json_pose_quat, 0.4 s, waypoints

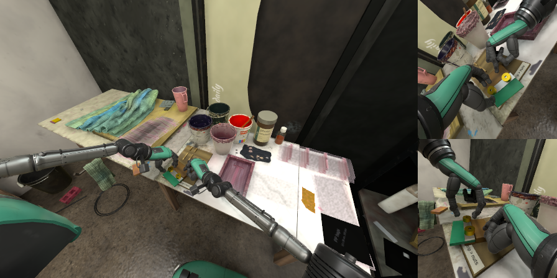R 470 261 33, 8 72 -69, 76 41 51, 0, tips 21 44 80, 17 51 125, 6 44 75, -10 40 66, -22 38 60. L 450 331 57, 1 0 -100, -82 57 -1, 33, tips 15 -23 124, 24 -71 125, 7 -71 125, -10 -41 65, -22 -39 58. Base. Camera 139 25 595, 69 23 -69, 29 -96 -4
{"right": {"position": [0.470, 0.261, 0.033], "rotation": [0.131, -0.397, -0.830, -0.370], "gripper": 0.000, "thumb": [0.021, 0.044, 0.080], "index": [0.017, 0.051, 0.125], "middle": [0.006, 0.044, 0.075], "ring": [-0.010, 0.040, 0.066], "little": [-0.022, 0.038, 0.060]}, "left": {"position": [0.450, 0.331, 0.057], "rotation": [0.005, -0.461, 0.887, -0.004], "gripper": 0.033, "thumb": [0.015, -0.023, 0.124], "index": [0.024, -0.071, 0.125], "middle": [0.007, -0.071, 0.125], "ring": [-0.010, -0.041, 0.065], "little": [-0.022, -0.039, 0.058]}, "base": [0.000, 0.000, 0.000]}

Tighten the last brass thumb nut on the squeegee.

{"right": {"position": [0.470, 0.259, 0.025], "rotation": [0.133, -0.400, -0.831, -0.362], "index": [0.016, 0.051, 0.125], "ring": [-0.010, 0.040, 0.067], "little": [-0.022, 0.039, 0.061]}, "left": {"position": [0.449, 0.329, 0.057], "rotation": [-0.003, -0.649, 0.761, -0.005], "little": [-0.021, -0.040, 0.059]}}
